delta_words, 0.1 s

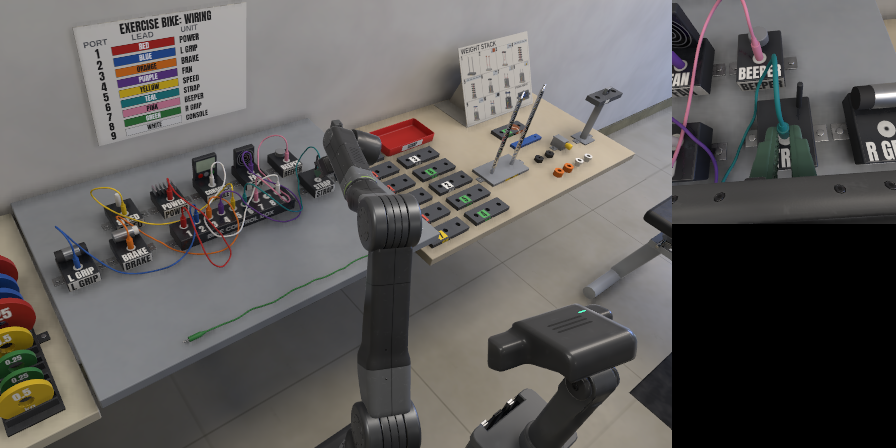R 65 906 1192, -39 76 52, 80 0 60, 11. Base. Camera 974, 8 68 73, 99 -12 0

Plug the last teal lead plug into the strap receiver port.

R down 8 tipaway 0 close 10 B500500500
